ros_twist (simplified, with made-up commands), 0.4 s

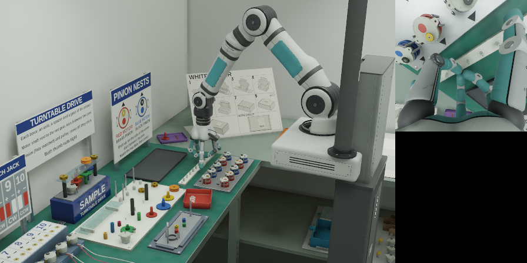R 547 -59 25, 0 0 -100, 100 8 0, 5, tips 0 -10 132, 102 -33 138, 7 9 133, -7 9 133, -105 -34 137. Camera -348 1736 885, 43 -83 -35, -89 -46 0

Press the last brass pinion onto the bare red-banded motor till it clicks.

twist: {linear: {x: -0.031, y: 0.033, z: 0.082}, angular: {x: 0.00, y: 0.00, z: 0.12}}
gripper: {position: 0.000}
thumb: {thumb_x: 0.000, thumb_y: 0.000, thumb_z: 0.000}
index: {index_x: 0.000, index_y: 0.000, index_z: 0.000}
middle: {middle_x: 0.000, middle_y: 0.000, middle_z: 0.000}
ring: {ring_x: 0.000, ring_y: 0.000, ring_z: 0.000}
little: {little_x: 0.000, little_y: 0.000, little_z: 0.000}
